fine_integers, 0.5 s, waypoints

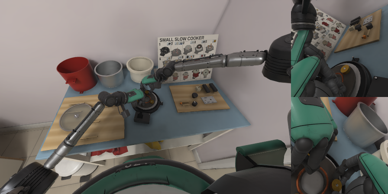R 504 -92 48, 0 0 -100, 57 82 0, 18, tips 12 30 124, 25 64 125, 5 62 125, -10 43 56, -22 42 51. L 418 -52 44, 8 -32 -94, -48 82 -32, 0, tips 21 -44 80, 17 -47 124, 6 -43 74, -10 -40 66, -22 -39 60. Base. Head -9 48. Camera 103 -13 512, 61 -10 -79, -16 -99 1
50403,-9159,4760,-9285,-29982,8,1787,1237,3043,12366,2529,6430,12530,485,6231,12489,-1015,4316,5579,-2177,4151,5080,41779,-5243,4424,7893,-29941,5283,0,2078,-4422,8029,1724,-4739,12440,589,-4323,7447,-967,-4018,6580,-2243,-3896,5980,0,0,0,-1578,8457

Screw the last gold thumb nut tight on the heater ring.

50354,-9205,6535,-9312,-29978,44,3143,1346,2369,12366,2462,7096,12537,534,6865,12484,-1013,4152,5991,-2081,3890,5489,41872,1498,9753,7163,-30181,6432,0,2074,-4434,8035,1749,-4749,12442,666,-4302,7439,-969,-4018,6571,-2242,-3897,5972,9,-8,-3,-1574,8457
